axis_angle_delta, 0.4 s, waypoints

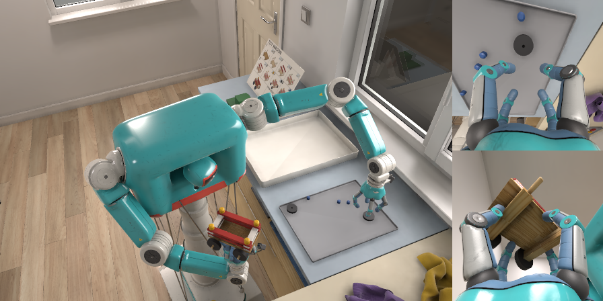R 384 0 302, -1 0 100, -82 -57 -1, 93, tips 0 -53 123, 39 0 123, 0 53 123, -41 0 124. L 411 559 96, 6 -8 -100, 70 71 -1, 55, tips 0 34 123, 34 0 123, 0 -34 123, -35 0 123. Base. Camera 919 -254 1203, -66 31 -68, 48 88 -6

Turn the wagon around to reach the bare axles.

right position: 0.0 0.0 0.1; rotation: 0.00 0.00 -1.00 30.8; gripper: 7.8; thumb: 0.0 4.2 -1.0; index: -4.9 0.2 -2.9; middle: 0.0 -5.5 -2.0; ring: 4.9 0.2 -2.9
left position: -0.7 3.4 -4.2; rotation: 0.69 0.54 0.49 6.8; gripper: 5.5; thumb: 0.0 0.0 0.0; index: 0.0 0.0 0.0; middle: 0.0 0.0 0.0; ring: 0.0 0.0 0.0
base: 0.0 0.0 0.0
